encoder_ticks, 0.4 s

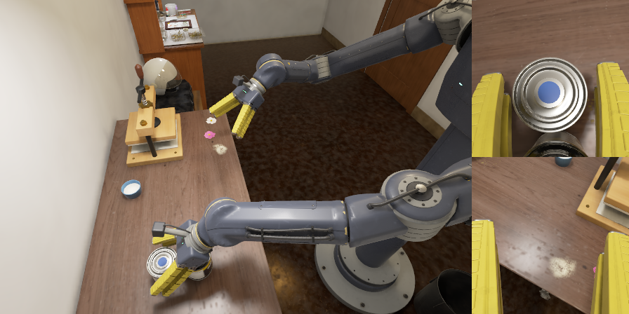R joints 43 34 -37 99 -158 69 -5, 756 -196 145, 73 37 -57, 45 -89 0, 110. L joints 74 8 -87 25 -135 38 28, 965 204 48, 73 3 -68, 4 -100 0, 96. Camera 804 465 684, -9 -68 -72, -99 14 -1
2539,2437,1622,3180,255,2838,1986,110,2884,2138,1056,2334,510,2486,2363,96

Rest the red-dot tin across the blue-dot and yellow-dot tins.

2539,2437,1622,3180,255,2838,1986,110,2947,2256,1000,2617,428,2644,2468,110
